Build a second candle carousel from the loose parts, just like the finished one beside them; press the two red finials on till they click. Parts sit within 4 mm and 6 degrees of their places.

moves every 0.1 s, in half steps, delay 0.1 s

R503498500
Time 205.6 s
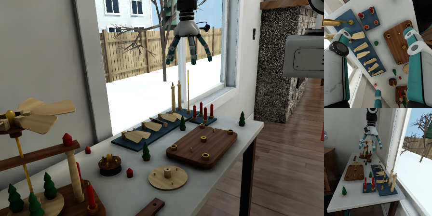C518 R529529489500600500453500412158t500410647i585472647m553573647r447573647l415472647e588403435

R501502529t500504500i496501500m498497500r502497500l504501500
R496506574t500507500i493502500m496494500r504494500l507502500
R495510604t500510500i491503500m494492500r506492500l509503500
R497510613t500510500i491503500m494492500r506492500l509503500
R498512612t500509500i490503500m494492500r506492500l510503500
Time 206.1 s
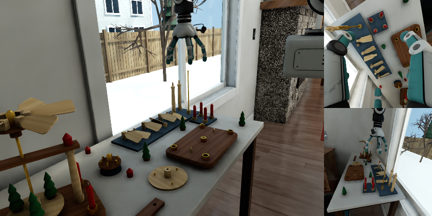C518 R528531505500600499453500412146t500419647i577475647m548565647r452565647l423475647e584408443

R500512608t500506500i490504500m494491500r506491500l510504500
R501510578t500505500i490504500m494491500r506491500l510504500
R503504532t500505500i490503500m494491500r506491500l510503500
R502498503t500506500i490503500m493491500r507491500l510503500
Rt500507500i489503500m493491500r507491500l511503500
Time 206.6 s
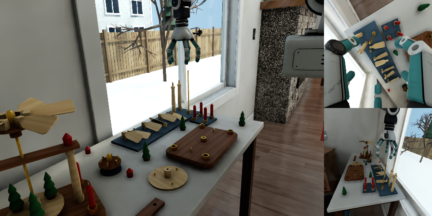C518 R527534525500600499453500412118t500430647i562480647m538552647r462552647l438480647e580418456

Rt500508500i489503500m493491500r507491500l511503500
Rt500509500i489504500m493491500r507491500l511504500
Rt500509500i489504500m493491500r507491500l511504500
R502496499t500509500i489504500m493491500r507491500l511504500
Rt500509500i489504500m493490500r507490500l511504500
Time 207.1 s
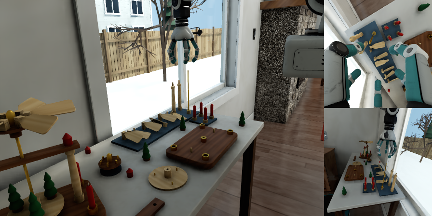C518 R527534525500600500453500412087t500442647i546485647m528539647r472539647l454485647e580417456

Rt500510500i489504500m493490500r507490500l511504500
Rt500510500i489504500m493490500r507490500l511504500
Rt500511499i489503499m493490499r507490499l511503499
Rt500511499i488503499m493490499r507490499l512503499
Rt500511500i488504500m493490500r507490500l512504500 B493501500
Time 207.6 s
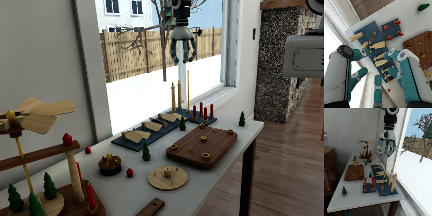C518 R527533525500600500453500412053t500458647i530490647m518525647r482525647l470490647e580417456

Rt500511500i489504500m494491500r506491500l511504500 B481503500
Rt500511500i495502500m497496500r503496500l505502500 B473505500
Rt500511500i496501500m498497500r502497500l504501500 B475505500
Rt500511500 B487502500
Rt500506497i487504494m492490494r508490494l513504494
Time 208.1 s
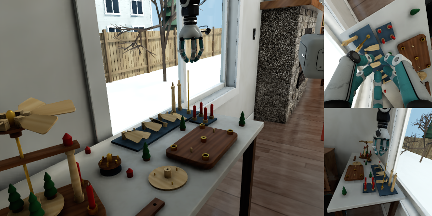C518 R537532518500600500453500412027t500475647i519494647m512516647r488516647l481494647e588417450

Rt500501500i499500500m499499500r501499500l501500500
Rt500502500
Rt500507497i493502496m496494496r504494496l507502496
Rt500517491i478507485m487482485r513482485l522507485
Rt500500501i503499501m502502501r498503501l497499501
